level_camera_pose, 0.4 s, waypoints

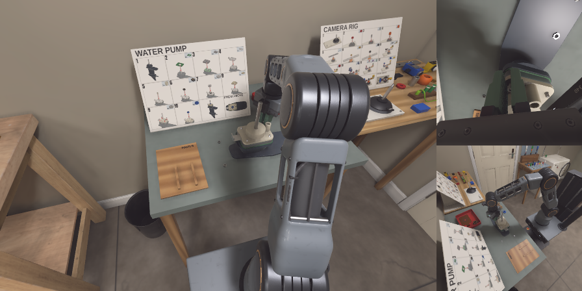R 167 491 556, -3 100 -2, 70 0 -71, 9. Base. Head -14 49. Camera 590, 0 75 66, 100 0 0
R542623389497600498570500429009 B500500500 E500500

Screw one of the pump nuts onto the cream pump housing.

R543623388498600497528498404000
